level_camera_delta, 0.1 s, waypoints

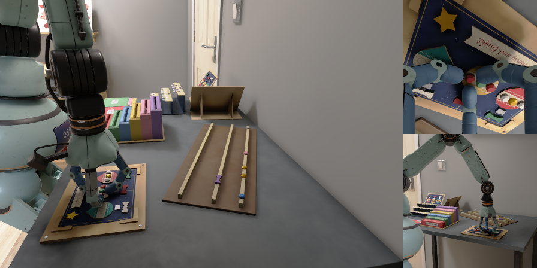R -199 325 415, 0 100 0, -20 0 98, 17, tips 0 -17 132, 14 8 132, -14 8 132. Base. Camera 336, 1 40 92, 100 -2 0

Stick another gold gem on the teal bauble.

R500491500500500500502t500499501i501500501m499501501 B500500500
